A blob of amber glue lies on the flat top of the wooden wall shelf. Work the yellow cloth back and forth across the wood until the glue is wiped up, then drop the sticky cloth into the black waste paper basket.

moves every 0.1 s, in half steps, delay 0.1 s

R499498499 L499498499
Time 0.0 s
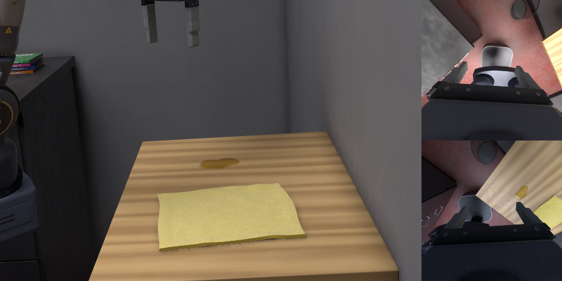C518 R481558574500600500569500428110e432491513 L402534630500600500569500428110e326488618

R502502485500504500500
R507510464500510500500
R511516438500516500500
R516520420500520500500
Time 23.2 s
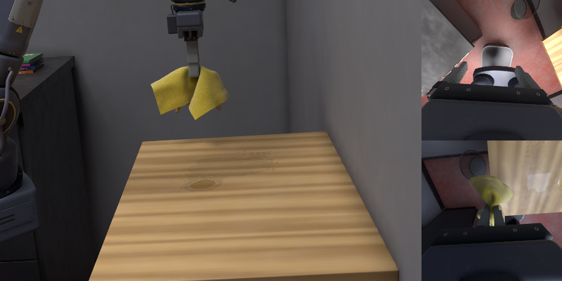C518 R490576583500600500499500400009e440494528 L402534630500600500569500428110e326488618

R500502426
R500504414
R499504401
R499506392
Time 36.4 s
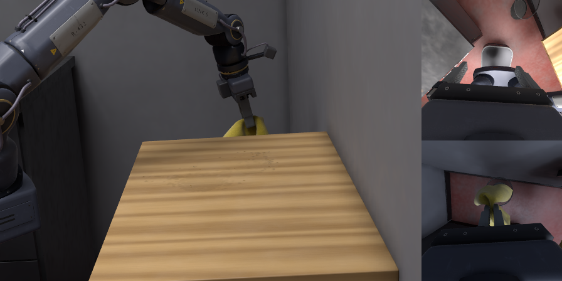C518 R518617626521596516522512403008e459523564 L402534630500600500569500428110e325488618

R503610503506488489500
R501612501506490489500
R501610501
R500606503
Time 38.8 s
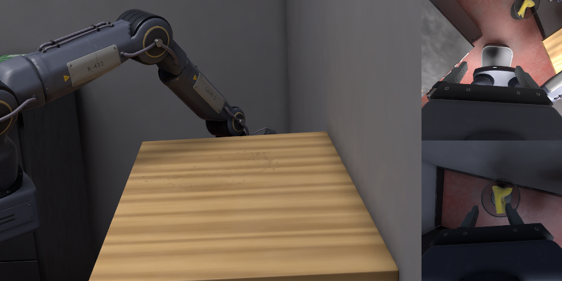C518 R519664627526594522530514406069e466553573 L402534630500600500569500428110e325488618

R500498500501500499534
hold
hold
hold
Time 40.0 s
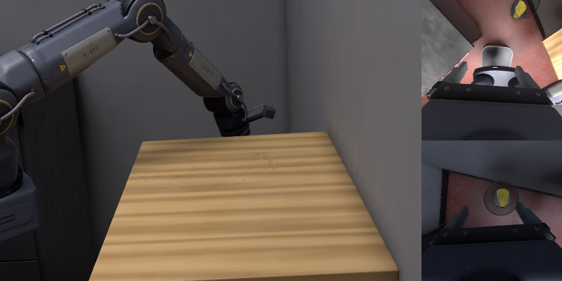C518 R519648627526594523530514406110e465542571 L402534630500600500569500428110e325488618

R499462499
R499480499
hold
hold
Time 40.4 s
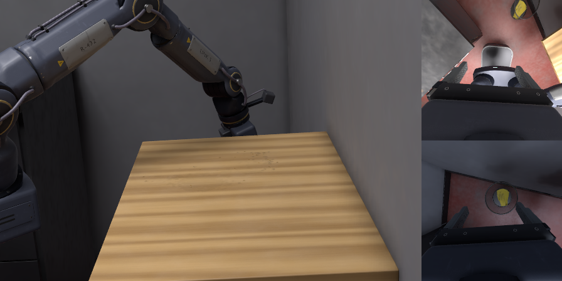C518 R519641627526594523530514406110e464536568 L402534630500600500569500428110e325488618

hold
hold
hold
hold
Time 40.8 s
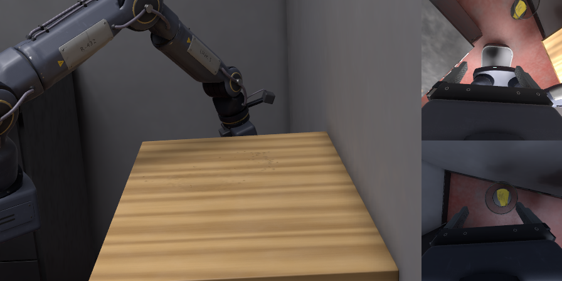C518 R519641627526594523530514406110e464536568 L402534630500600500569500428110e325488618

hold
hold
hold
hold
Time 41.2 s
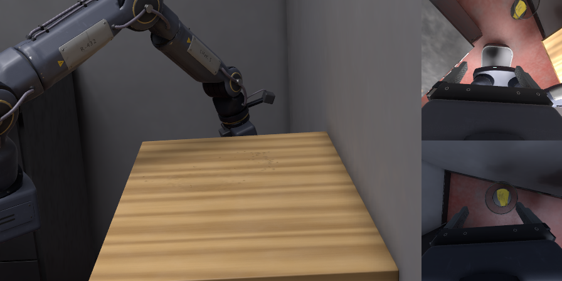C518 R519641627526594523530514406110e464536568 L402534630500600500569500428110e325488618

hold
hold
hold
hold
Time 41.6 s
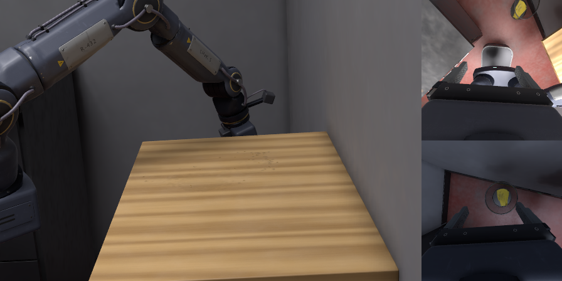C518 R519641627526594523530514406110e464536569 L402534630500600500569500428110e325488618

done
